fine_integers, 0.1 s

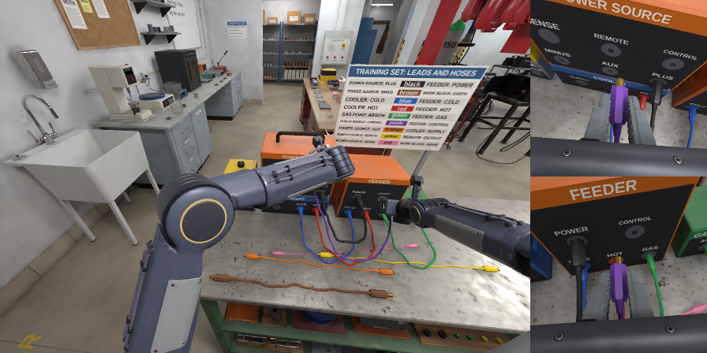R 593 -375 194, 75 -7 -65, -10 -100 0, 17. L 595 -91 289, 68 9 -73, 15 -99 2, 17. Base. Camera 60 10 690, 80 8 -59, 10 -100 0
59306,-37484,19408,28180,-1343,12882,1730,59511,-9117,28871,-28774,-2212,-11404,1727,0,0,0

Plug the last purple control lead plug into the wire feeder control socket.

59310,-37529,19391,28170,-1326,12877,50,59487,-9178,28888,-28789,-2218,-11403,0,-5,-2687,4
